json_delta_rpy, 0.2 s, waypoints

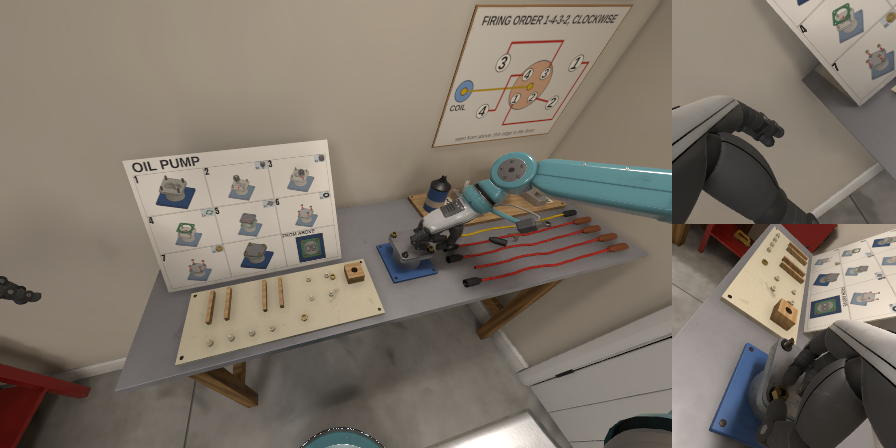R 445 -321 62, 0 0 -100, 24 97 0, 9, tips 18 30 106, 18 64 108, 7 44 74. L 398 410 151, 0 0 -100, -100 0 0, 96, tips 15 12 123, 21 -106 124, 4 -106 125. Base. Head -14 44. Camera 169 -20 480, 69 -18 -70, -25 -97 0

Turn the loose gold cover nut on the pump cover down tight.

{"right": {"position": {"x": -0.5, "y": 2.3, "z": -0.2}, "rotation": {"roll": -0.1, "pitch": 0.0, "yaw": 29.3}, "thumb": {"thumb_x": 0.0, "thumb_y": 0.4, "thumb_z": 0.1}, "index": {"index_x": -0.5, "index_y": -0.3, "index_z": -0.2}, "middle": {"middle_x": 0.0, "middle_y": 0.1, "middle_z": 0.2}}, "left": {"position": {"x": 0.0, "y": 0.0, "z": -0.1}}}
